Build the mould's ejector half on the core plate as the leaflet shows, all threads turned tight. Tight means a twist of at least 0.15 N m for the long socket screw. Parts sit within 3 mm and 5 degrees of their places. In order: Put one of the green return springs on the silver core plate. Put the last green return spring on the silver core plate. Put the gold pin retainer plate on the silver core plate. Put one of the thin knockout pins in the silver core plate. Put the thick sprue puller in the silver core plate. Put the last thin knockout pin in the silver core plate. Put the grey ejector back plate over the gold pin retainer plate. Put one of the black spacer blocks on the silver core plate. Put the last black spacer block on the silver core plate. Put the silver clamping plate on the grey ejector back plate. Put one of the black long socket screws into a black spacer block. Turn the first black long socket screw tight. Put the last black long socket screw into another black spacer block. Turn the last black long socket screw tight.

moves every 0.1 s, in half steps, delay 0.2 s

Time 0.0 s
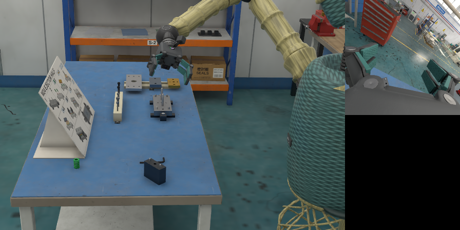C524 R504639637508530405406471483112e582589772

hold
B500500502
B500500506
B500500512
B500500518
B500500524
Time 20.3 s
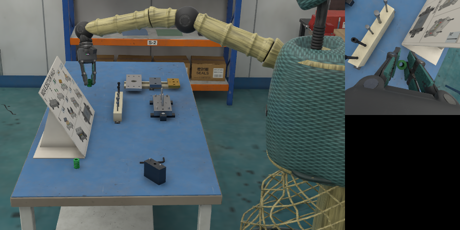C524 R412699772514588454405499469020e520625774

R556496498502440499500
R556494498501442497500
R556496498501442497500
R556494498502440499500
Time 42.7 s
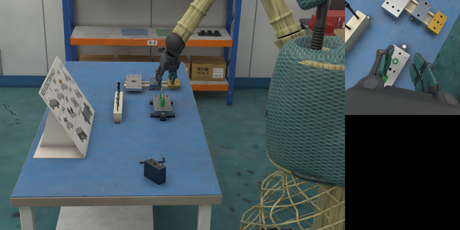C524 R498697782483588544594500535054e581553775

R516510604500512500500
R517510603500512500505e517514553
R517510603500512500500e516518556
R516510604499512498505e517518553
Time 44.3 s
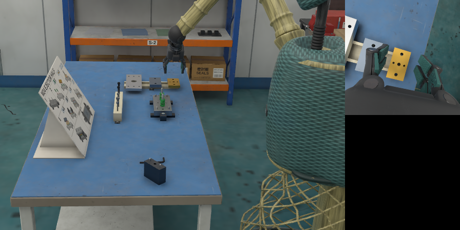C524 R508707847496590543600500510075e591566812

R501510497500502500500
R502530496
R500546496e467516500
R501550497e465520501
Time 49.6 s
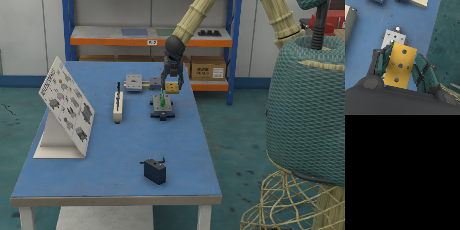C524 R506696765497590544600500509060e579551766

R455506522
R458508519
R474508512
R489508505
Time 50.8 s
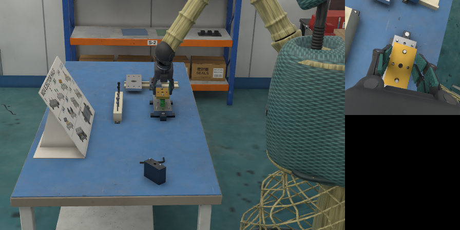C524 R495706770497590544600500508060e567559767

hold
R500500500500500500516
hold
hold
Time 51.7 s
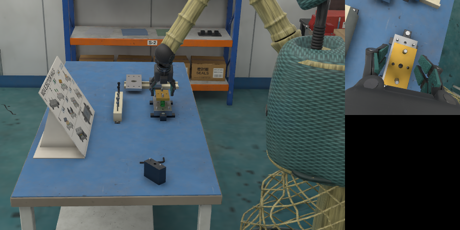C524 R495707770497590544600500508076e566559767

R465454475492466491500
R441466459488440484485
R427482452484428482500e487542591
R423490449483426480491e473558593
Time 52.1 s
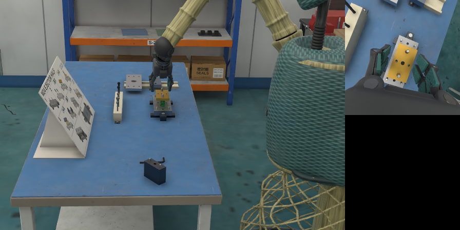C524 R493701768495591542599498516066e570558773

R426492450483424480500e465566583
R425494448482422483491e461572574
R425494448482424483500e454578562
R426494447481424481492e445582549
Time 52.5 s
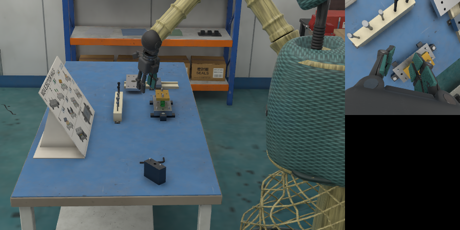C524 R475696756490597524569490571047e565570791

R428494449482426483500e440582533
R434498452485430484500e441580516
R454512465488450489500
R474524478492472495500
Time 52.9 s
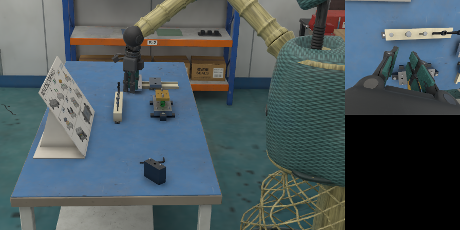C524 R459694745495600506518495598030e553587801

R490516488496488498500
R497506495500498500497
R499500498500500500500
hold
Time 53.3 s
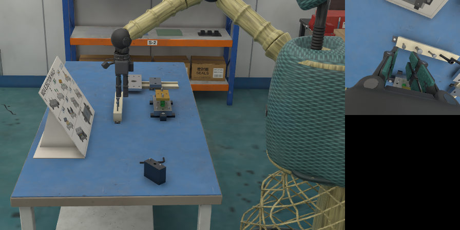C524 R452697740501600500492500600030e546597801

hold
hold
hold
R499516498
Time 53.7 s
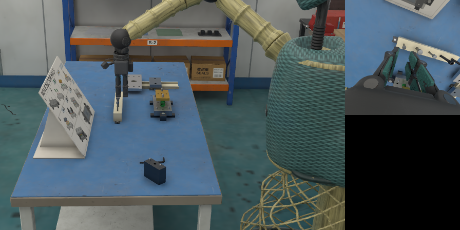C524 R452697740501600500492500600027e545597801

R497532499
R497536502501500502500
R498530501
R502524499
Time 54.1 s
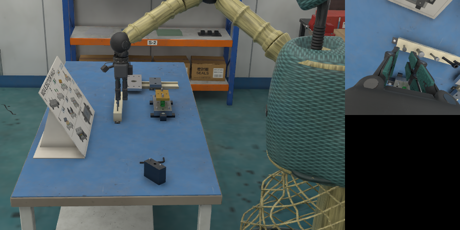C524 R451702740501600500492500600027e544598801

R502520499
R500512500
R499502498
R501498497
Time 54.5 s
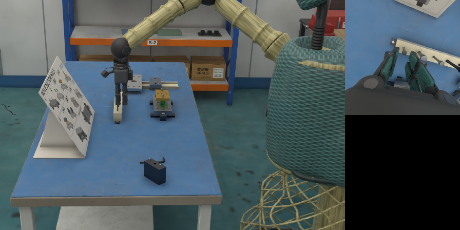C524 R451707740500600500492500600027e543600800

R501500497500500500473
hold
hold
hold
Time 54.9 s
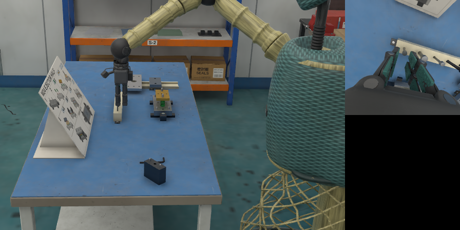C524 R451707739500600500492500600019e542600800

hold
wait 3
R500476500
R500454500
R503440501
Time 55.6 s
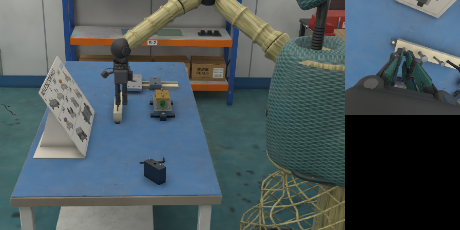C524 R451707739500600500492500600010e542600800

R509438504e523480514
R531444519e536478531
R555454534e554470544
R573466544e565470554
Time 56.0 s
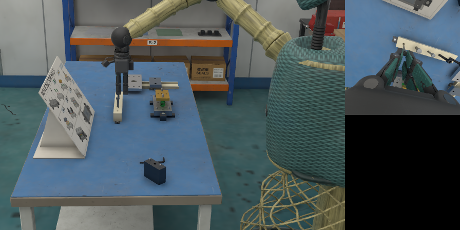C524 R453694740500600500492500600010e546596801

R579480547
R579488550
R579488550
R580486549
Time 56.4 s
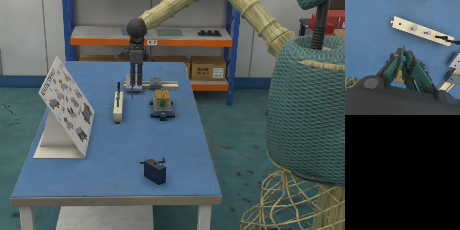C524 R469688750499600500492500600010e560589813

R583486549
R579486550
R571490545e571508552
R552500531
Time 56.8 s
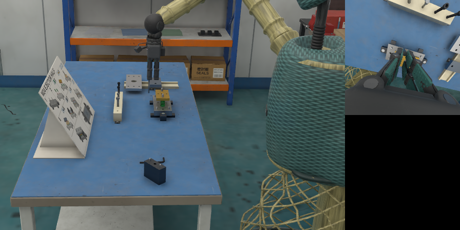C524 R487685761499600500492500600010e577586825

R533510519
R514508508
hold
hold
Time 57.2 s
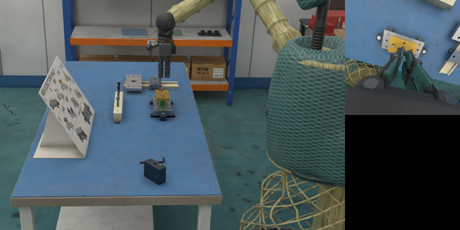C524 R496685768499600500492500600010e588588834

hold
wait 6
R493504497
R486510497
R488512496
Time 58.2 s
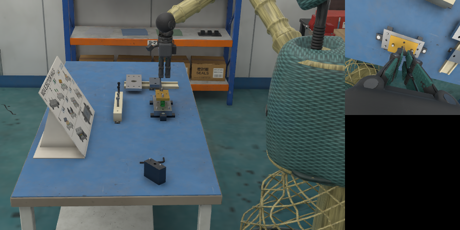C524 R497685768500600500492500600010e589588834

R496510498
R500508500
R500508500
R499510498
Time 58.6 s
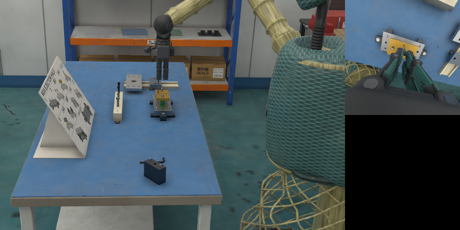C524 R495688767500600500492500600010e586589833

R502510499
R502506499
hold
hold
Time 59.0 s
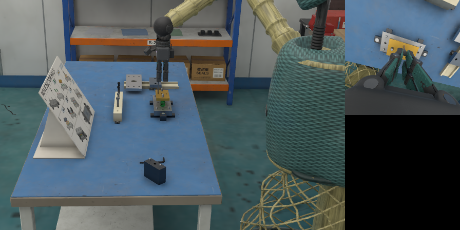C524 R495690767500600500492500600010e585589833

R500522500
R500544500
R498544501
R499532498
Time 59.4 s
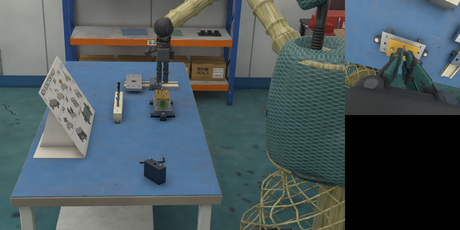C524 R495691767500600500492500600010e584590833

R501528497
R502528499e490512504
R500528500e492514505
R502526499
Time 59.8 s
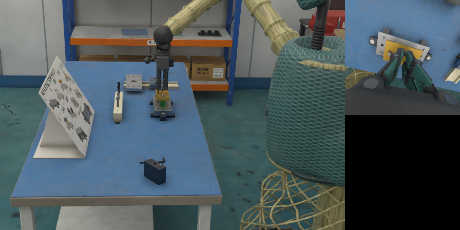C524 R495700767500600500492500600010e581592833

R502514499
hold
hold
R500500500501500502512
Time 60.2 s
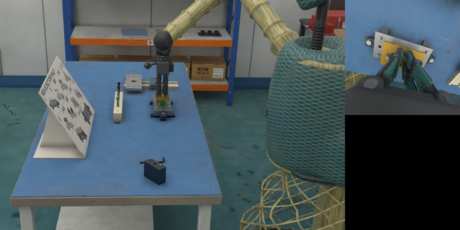C524 R495706767500600500492500600010e579594833

hold
hold
hold
R499502498
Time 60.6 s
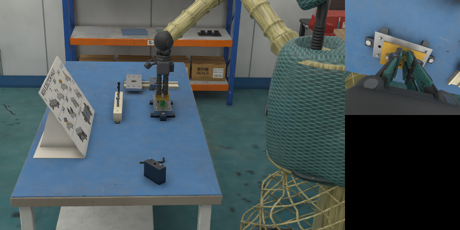C524 R495705768499600501492499600021e580594833

hold
hold
R493478497
R484456493500500500503
R456454483
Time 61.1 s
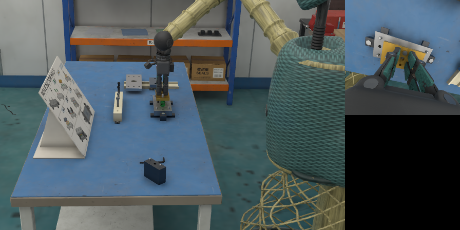C524 R495705767500600501492499600022e580594833

R427466470
R410480467499498498500e435506456
R406488467498498501503e430514457
R408492466e430514449
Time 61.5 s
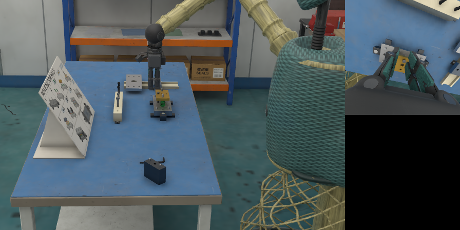C524 R483696763500600501491499600025e575591827

R407492464e430514445
R407492462500500500500e433518446
R414496465
R440510476
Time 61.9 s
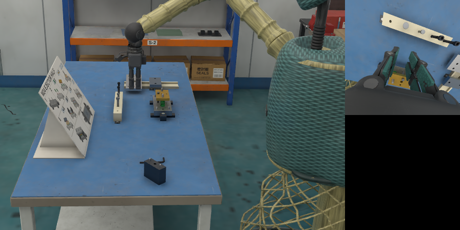C524 R462694755500600500491500600028e559594816

R466520488
R488516496
hold
hold
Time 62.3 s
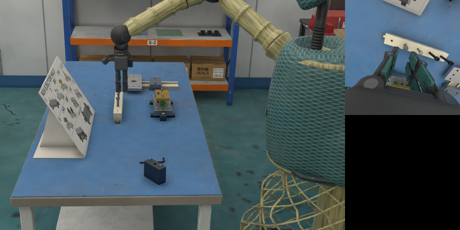C524 R451696751501600500491500600028e548598807

hold
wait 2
R501500502
hold
hold
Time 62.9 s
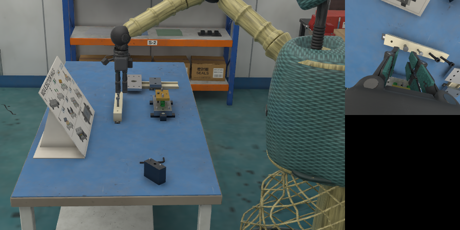C524 R450697751500600500491500600028e548598807

hold
R499514503
R500530507
R500538507
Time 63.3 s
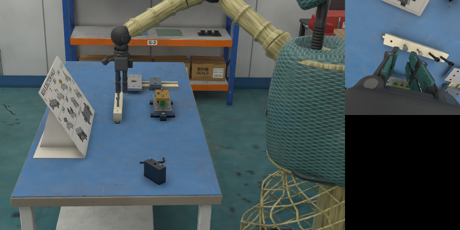C524 R450697751500600500491500600028e548598807

R498532501
R501524497
R501518497
R500512500
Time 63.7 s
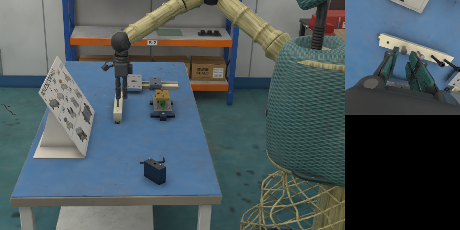C524 R450705752500600500491500600028e547601808

R500504500
hold
R502498499498498501472
hold
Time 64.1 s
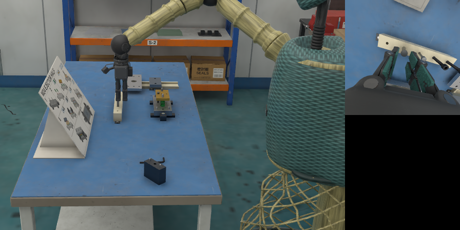C524 R450707752500600500491500600028e546602808

R500500500500500500500
hold
hold
hold
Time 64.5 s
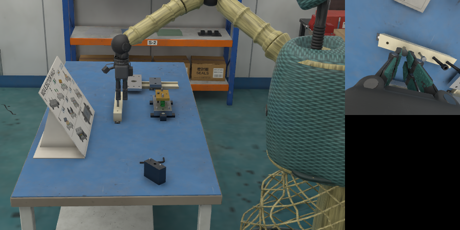C524 R450707752500600499490501600014e546602808

hold
R500478500
R502454499
R504436500e519478504
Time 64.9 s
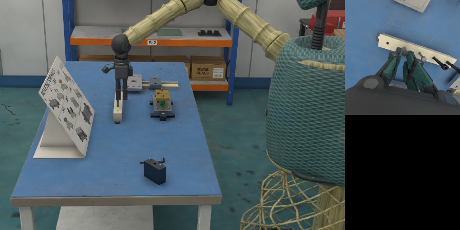C524 R450707752500600499490501600014e546602808

R511432503e524476508
R538438512e543468523
R567446519e560464538
R584458525e570468548
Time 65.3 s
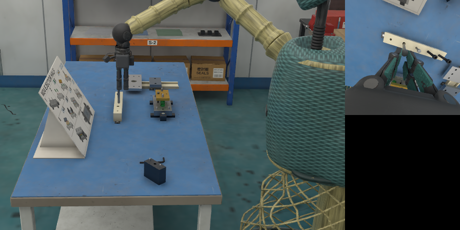C524 R451695752499600499490501600014e550598809

R591470528e574474550
R594476528e578480552
R594474528e579482550
R594474528e580486549
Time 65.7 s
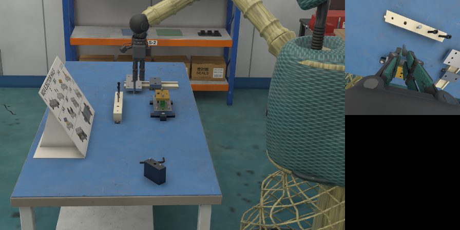C524 R469685758499600499490501600014e566590819

R594476528e581492550
R589488529e578500548
R580504525e564508542
R552522515
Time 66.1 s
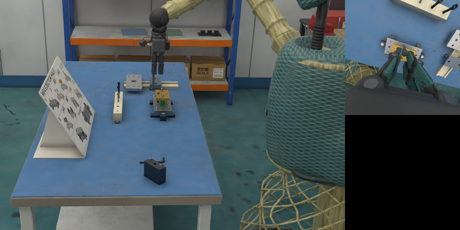C524 R491679765498600499490501599014e584587831

R522532505
R504526500
R502508499
hold
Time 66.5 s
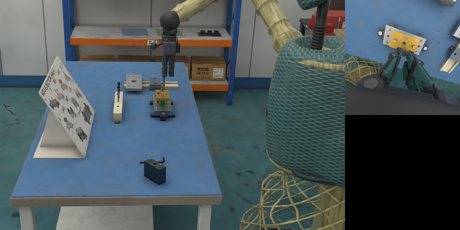C524 R501683768499600499490501599014e592589837

hold
R499500498
R498500497
hold
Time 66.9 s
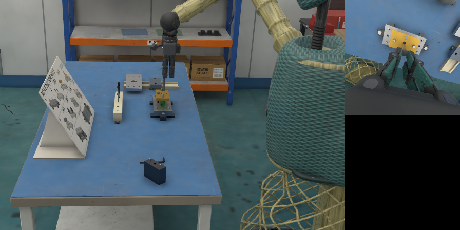C524 R501685768500600499490501599014e592590837

hold
hold
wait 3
R496510498
R492522498503500501500
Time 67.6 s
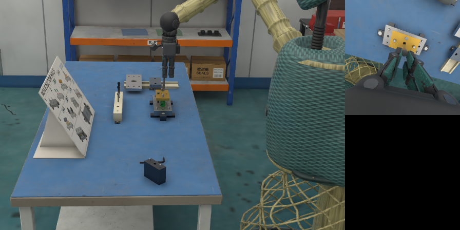C524 R501685768500600499490501599014e592589837

R493520500
R498512501
R501508502
R500508500
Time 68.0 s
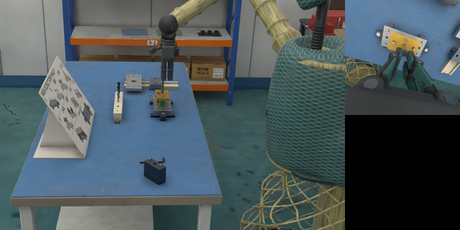C524 R499688768500600501490499599014e590590836

R499506498
hold
hold
hold
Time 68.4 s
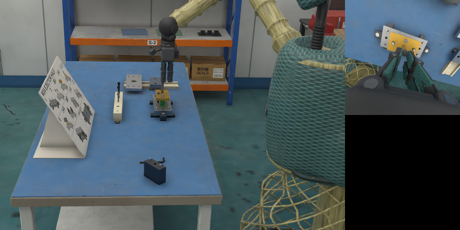C524 R499690768499600500490500599014e589590836

hold
R500522500
R502544499
R500546500
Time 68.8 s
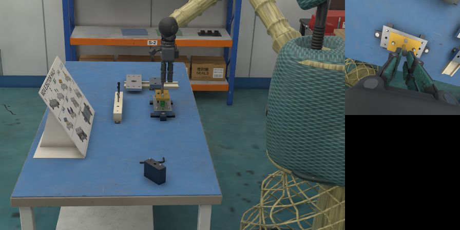C524 R499690768499600500490499599014e589590836

R500532500
R500526500e489514505
R500528500
R500530500
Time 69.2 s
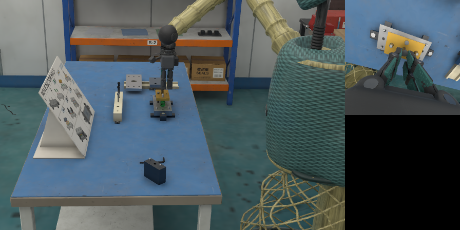C524 R500699768499600500490500599014e586592836

R500524500
R502514499
hold
hold
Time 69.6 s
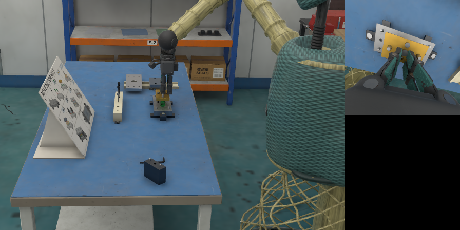C524 R500705768499600500490500599014e583595836

R500500500500500500510
R500500500500500500509
hold
R501500497
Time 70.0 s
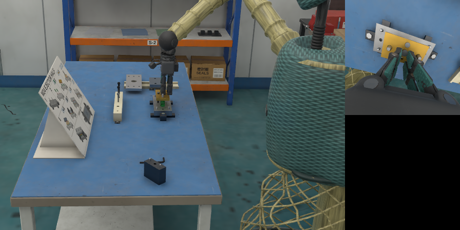C524 R500705768499600500490500599021e583595836

hold
hold
hold
R493476500
R480452498
